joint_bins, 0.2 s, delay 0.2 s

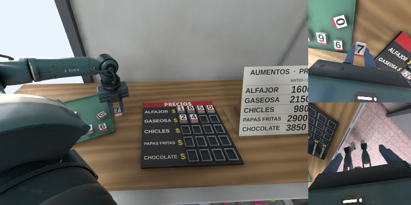R joints 112 38 -91 109 -69 96 -108, 396 -129 273, 0 0 -100, 0 -100 0, 110. L joints 81 92 -93 107 -94 78 77, 351 476 73, 1 0 -100, 87 -48 1, 27. Torso joints 421. Base. Head 40 40. Camera 94 55 508, 59 49 -64, 64 -77 0

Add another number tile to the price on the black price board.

128 128 128 128 128 128 128 255 140 94 118 116 128 131 141 1 128 128 128 128 128 128
